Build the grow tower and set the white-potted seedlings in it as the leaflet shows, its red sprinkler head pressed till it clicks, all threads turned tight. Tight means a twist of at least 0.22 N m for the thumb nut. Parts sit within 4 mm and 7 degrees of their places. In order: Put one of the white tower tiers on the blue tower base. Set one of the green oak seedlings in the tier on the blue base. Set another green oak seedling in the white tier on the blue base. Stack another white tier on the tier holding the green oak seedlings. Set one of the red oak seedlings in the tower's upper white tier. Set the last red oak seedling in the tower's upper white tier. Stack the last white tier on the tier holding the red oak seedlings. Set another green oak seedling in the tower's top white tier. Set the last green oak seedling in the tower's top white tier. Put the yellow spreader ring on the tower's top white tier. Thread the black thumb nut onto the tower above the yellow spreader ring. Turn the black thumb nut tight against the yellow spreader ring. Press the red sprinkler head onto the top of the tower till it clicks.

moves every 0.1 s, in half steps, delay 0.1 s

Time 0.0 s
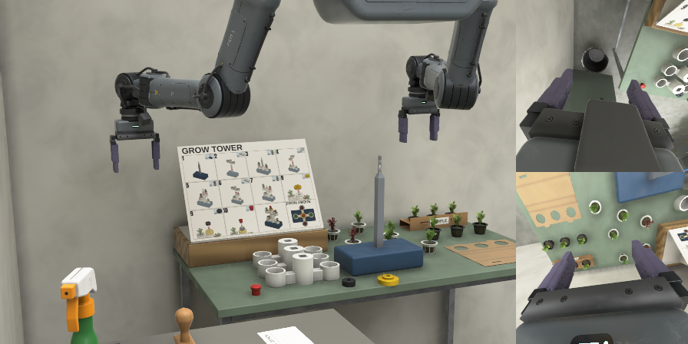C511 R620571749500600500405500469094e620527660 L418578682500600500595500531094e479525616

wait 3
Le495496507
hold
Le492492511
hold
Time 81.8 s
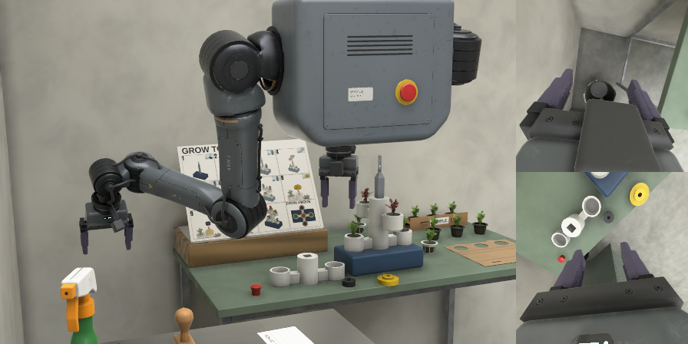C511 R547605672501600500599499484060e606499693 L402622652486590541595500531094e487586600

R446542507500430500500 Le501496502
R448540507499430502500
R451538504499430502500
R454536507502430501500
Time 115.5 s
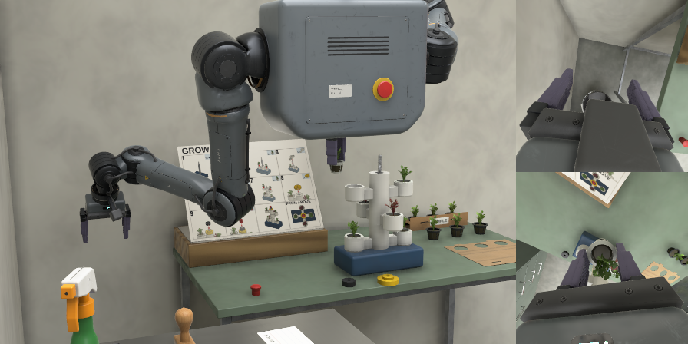C511 R556585737500600500551500586046e618483712 L396622676486590541595500531094e481586625

B491505499
B491505500
B492505500
B492504500
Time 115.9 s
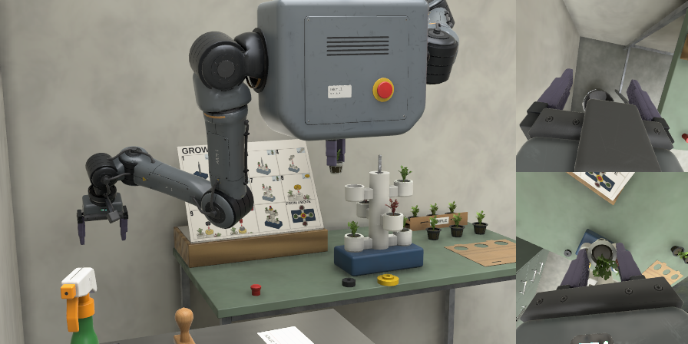C511 R555585732500600500551500586046e617483708 L396622672486590541595500531094e480586620

B493504500
B494504500
B495503500
B495502500
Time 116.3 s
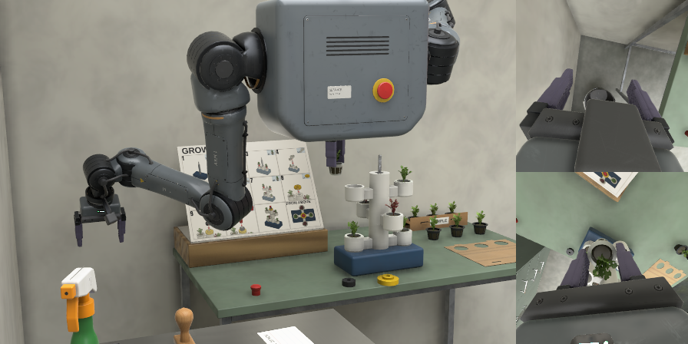C511 R555585729500600500551500586046e616483704 L395622668486590541595500531094e479586617

B497502500
B498501500
hold
B499501500
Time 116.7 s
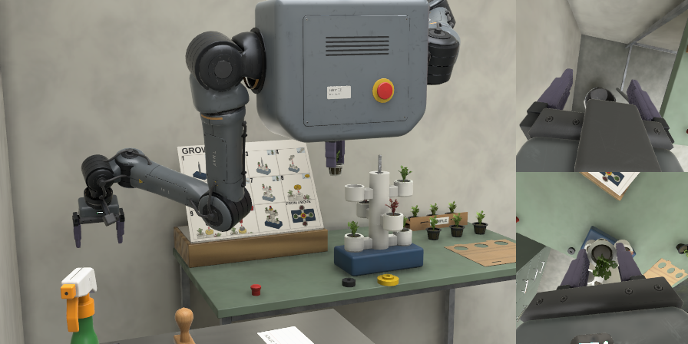C511 R554585727500600500551500586046e616483703 L394622667486590541595500531094e479586615

B498502500
B496502500
B495503500
B494503500
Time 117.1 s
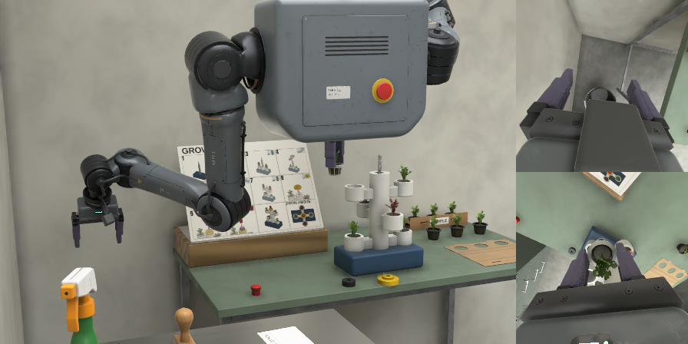C511 R554585726500600500551500586046e615483701 L394622666486590541595500531094e478586613

B493504500
B492505500
B491505500
B491505501
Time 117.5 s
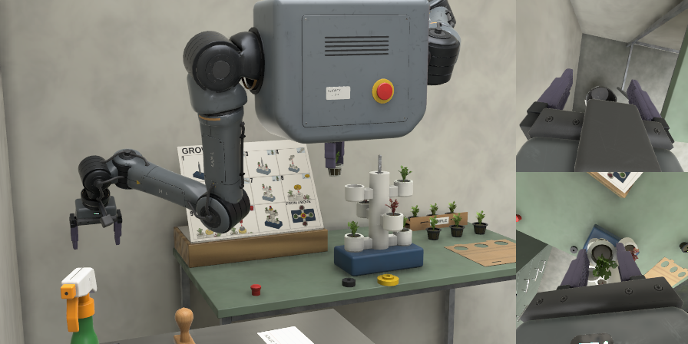C511 R553585723500600500551500586046e615483698 L393622662486590541595500531094e478586610

B491505501
B492505500
B492504500
B492504500
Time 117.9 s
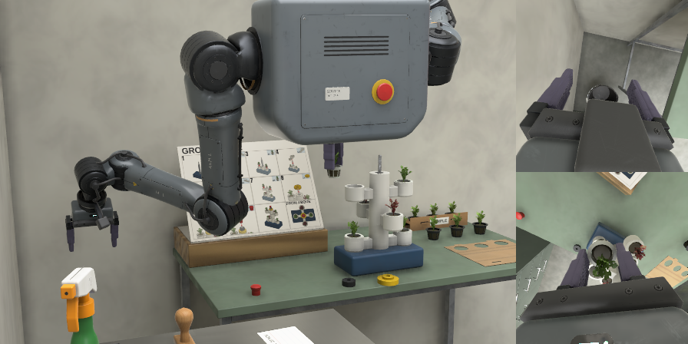C511 R552585718500600500551500586046e614483694 L392622658486590541595500531094e477586606

B493504500
B494504500
B495503500
B497502500
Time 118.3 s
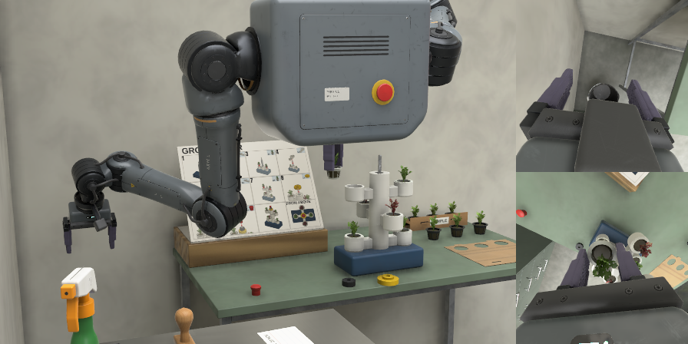C511 R551585715500600500551500586046e613483690 L392622654486590541595500532094e476586602

B498501500
hold
hold
B498501500
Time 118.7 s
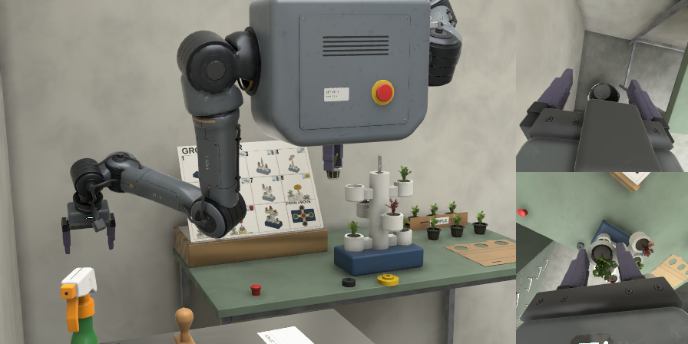C511 R551585714500600500551500586046e613483689 L391622653486590541595500531094e476586601

B496502500
B495503500
B494503500
B493504500
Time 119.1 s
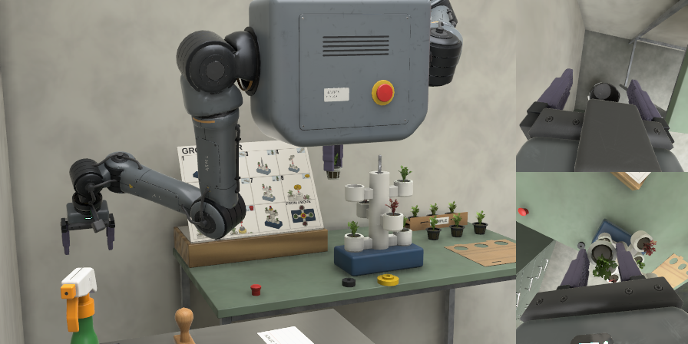C511 R551585712500600500551500586046e612483688 L391622651486590541595500532094e476586600

B493504500
B492505500
B491505500
B491505500
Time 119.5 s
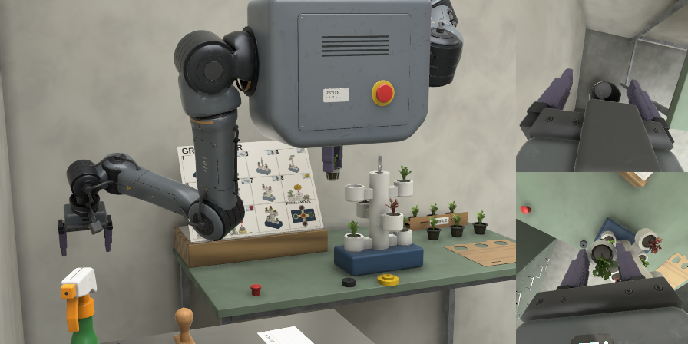C511 R550585709500600500551500586046e612483684 L390622648486590541595500532094e475586596

B492505500
B492505500
B492504500
B493504500
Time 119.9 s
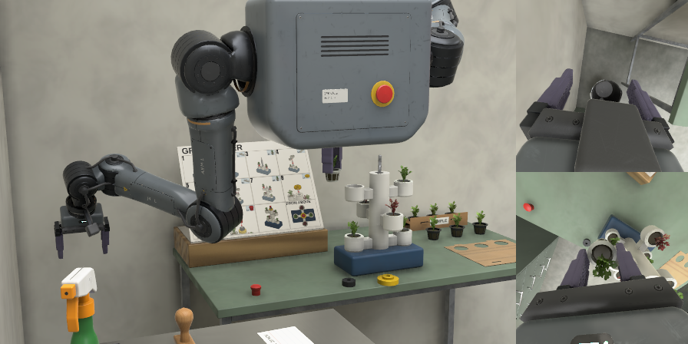C511 R549585704500600500551500586046e611483680 L390622644486590541595500531094e474586592

B494504500
B495503500
B496502500
hold
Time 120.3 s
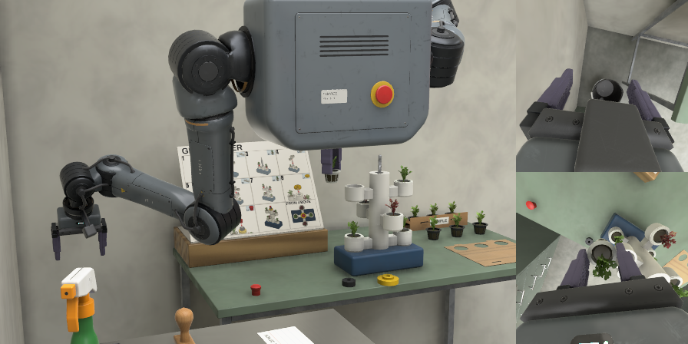C511 R548585701500600500551500586046e610483677 L389622640486590541595500531094e473586589

B499500500
B498501500
B496502500
B496502500
